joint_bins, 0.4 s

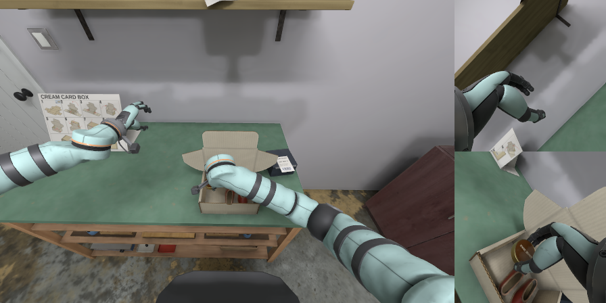R joints 46 11 -52 98 48 -104 82, 440 65 972, 0 0 -100, 94 34 0, 44, tips 13 9 105, 18 66 106, 4 65 106. L joints 44 79 -50 114 5 -39 101, 571 289 1153, 70 -13 -70, -69 13 -71, 44, tips 12 -11 104, 18 -67 105, 4 -67 105. Torso joints 354. Base. Head 1 44. Camera 91 3 1487, 70 1 -72, 1 -100 0

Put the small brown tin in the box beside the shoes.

128 128 126 123 124 135 125 93 128 128 128 128 128 128 128 128 128 128 128 128 128 128 128 128 140 128 128 128 128 128 128 128 128 128 128 128 128 128 128 128
